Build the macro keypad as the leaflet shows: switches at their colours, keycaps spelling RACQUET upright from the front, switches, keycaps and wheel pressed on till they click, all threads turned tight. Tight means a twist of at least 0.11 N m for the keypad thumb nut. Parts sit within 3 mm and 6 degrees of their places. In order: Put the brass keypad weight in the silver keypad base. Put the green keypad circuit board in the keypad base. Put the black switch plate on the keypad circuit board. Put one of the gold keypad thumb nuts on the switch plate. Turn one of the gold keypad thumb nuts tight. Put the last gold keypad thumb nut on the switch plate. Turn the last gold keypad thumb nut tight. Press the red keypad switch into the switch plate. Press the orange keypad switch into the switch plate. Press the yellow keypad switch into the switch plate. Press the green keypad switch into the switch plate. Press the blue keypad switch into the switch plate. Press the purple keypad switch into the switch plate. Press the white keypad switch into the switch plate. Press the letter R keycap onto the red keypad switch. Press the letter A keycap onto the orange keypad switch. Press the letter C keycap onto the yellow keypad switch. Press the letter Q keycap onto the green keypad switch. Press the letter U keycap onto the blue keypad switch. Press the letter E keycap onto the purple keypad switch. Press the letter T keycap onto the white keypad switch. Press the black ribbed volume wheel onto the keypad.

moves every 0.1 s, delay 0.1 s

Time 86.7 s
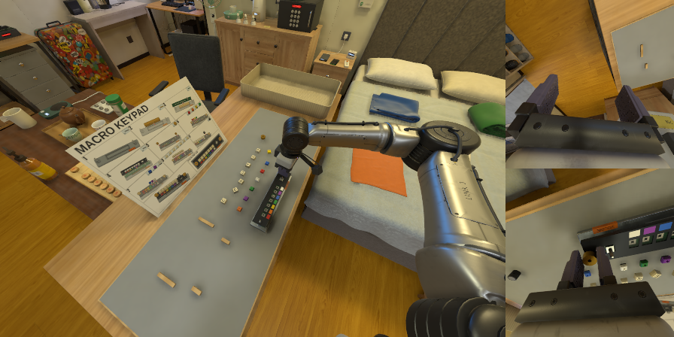C554 R530629338500600500445500416021e609574317 L388561221500600500587500550094e380543145 E470554

R500500500500500500492
hold
R500500500500500500492
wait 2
R500500500500525500500e501496500
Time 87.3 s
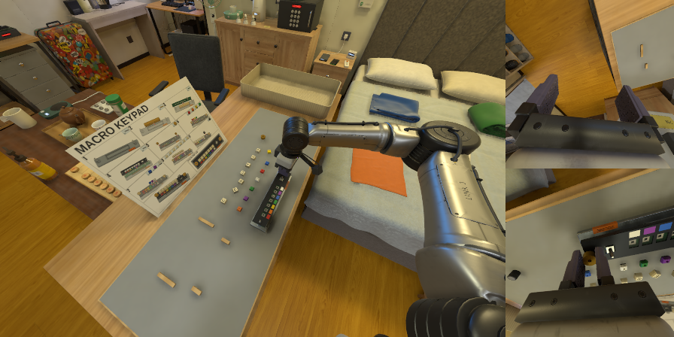C554 R530629338500600500446500416020e609574317 L388561221500600500587500550094e380543145 E470554

R500500500500550500500
R500500500500557500500
R499500500500558500500
R499500500500558500500e498500501
